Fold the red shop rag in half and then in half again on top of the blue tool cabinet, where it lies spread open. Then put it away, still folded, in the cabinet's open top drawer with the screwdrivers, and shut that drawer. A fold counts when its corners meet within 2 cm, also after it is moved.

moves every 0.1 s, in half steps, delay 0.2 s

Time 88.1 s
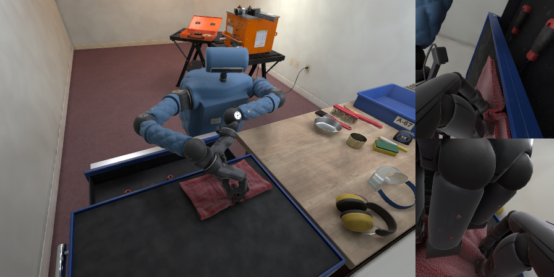C539 R528645352520590462598484515003t515535624i524557625m506553626r487540562e441619415 L515645376522582447575520563003t514465625i524444626m506446625r487460561e583612466

R501490502r500501497 L501488504r500499498
R501478502 L501476504
R503464505 L503464507r500499499
R508450508r500501499 L508452510r500499499
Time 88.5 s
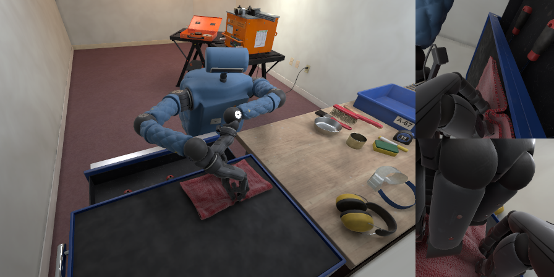C539 R528643352520591462598485515003t515536624i524556625m506553626r487541558e442618415 L516643376523582448575519563002t514465625i524445626m506446625r487459558e583612466

R516440510 L516440512r500499499
R525430514r500502499 L525430514r500499499
R531426517e541460499 L533426518e518466512
R540424522 L540424524e526454522
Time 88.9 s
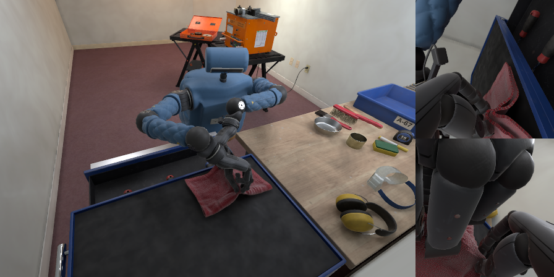C539 R531630353520590462598485515003t515536624i524556625m506553626r486542557e446613415 L519630377523582447575519563002t514465625i524445626m506446625r487458557e584606468

R549424526 L549424526e531452526
R559428530 L559428530
R566436534 L566436534e549468526
R572450535 L570450537e557472530
